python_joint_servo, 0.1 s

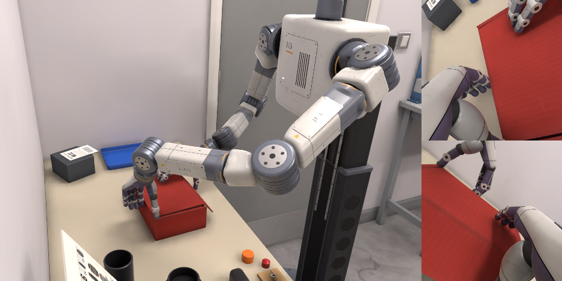R joints -9 34 -40 116 -37 -43 66, 439 -136 59, 46 7 -89, 88 13 46, 96, tips 18 -22 116, 21 115 119, 4 115 120, -12 116 116, -28 111 97. L joints 55 14 -70 65 71 -62 -29, 572 -5 76, -10 16 -98, -29 94 18, 88, tips 13 6 123, 21 -97 125, 4 -97 125, -12 -98 122, -28 -98 106. Torso joints 791. Base. Camera 754 904 710, -34 -84 -41, -93 36 4
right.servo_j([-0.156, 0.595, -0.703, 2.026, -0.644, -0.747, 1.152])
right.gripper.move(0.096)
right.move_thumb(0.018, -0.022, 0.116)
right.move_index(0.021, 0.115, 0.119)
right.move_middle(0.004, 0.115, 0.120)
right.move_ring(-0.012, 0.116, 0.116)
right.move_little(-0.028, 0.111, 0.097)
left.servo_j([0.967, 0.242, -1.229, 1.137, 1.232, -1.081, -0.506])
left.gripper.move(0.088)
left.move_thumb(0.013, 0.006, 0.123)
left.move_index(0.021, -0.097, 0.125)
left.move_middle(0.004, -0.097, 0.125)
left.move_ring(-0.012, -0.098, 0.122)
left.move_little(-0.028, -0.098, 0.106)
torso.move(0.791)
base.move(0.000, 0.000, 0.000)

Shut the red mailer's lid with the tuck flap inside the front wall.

right.servo_j([-0.188, 0.558, -0.675, 1.967, -0.763, -0.670, 1.223])
right.move_thumb(0.017, -0.022, 0.116)
right.move_little(-0.028, 0.112, 0.096)
left.servo_j([0.952, 0.247, -1.223, 1.130, 1.243, -1.062, -0.526])
left.gripper.move(0.073)
left.move_thumb(0.017, -0.001, 0.125)
left.move_ring(-0.012, -0.097, 0.121)
left.move_little(-0.028, -0.099, 0.106)
